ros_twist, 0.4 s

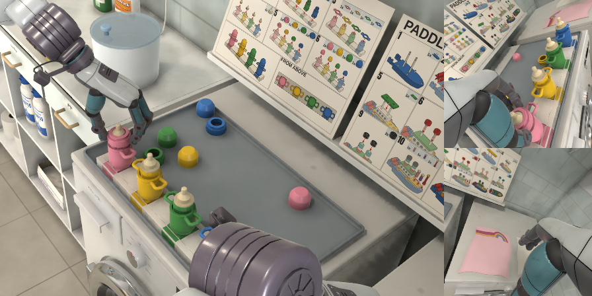R 769 -377 305, 1 0 -100, 100 0 1, 119, tips 21 -14 152, 30 130 154, 6 130 154. L 608 296 116, 1 1 -100, -96 30 -1, 41, tips 27 -27 153, 34 -90 154, 9 -87 154. Camera 531 -653 912, 23 71 -66, 96 -26 6

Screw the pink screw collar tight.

right_twist: {linear: {x: 0.000, y: 0.000, z: 0.000}, angular: {x: 0.00, y: 0.00, z: 0.00}}
right_gripper: {position: 0.119}
right_thumb: {thumb_x: 0.000, thumb_y: 0.000, thumb_z: 0.000}
right_index: {index_x: 0.000, index_y: 0.000, index_z: 0.000}
right_middle: {middle_x: 0.000, middle_y: 0.000, middle_z: 0.000}
left_twist: {linear: {x: -0.002, y: 0.000, z: 0.000}, angular: {x: 0.00, y: 0.01, z: -0.16}}
left_gripper: {position: 0.026}
left_thumb: {thumb_x: -0.005, thumb_y: 0.000, thumb_z: -0.002}
left_index: {index_x: 0.000, index_y: 0.000, index_z: 0.000}
left_middle: {middle_x: 0.000, middle_y: 0.000, middle_z: 0.000}
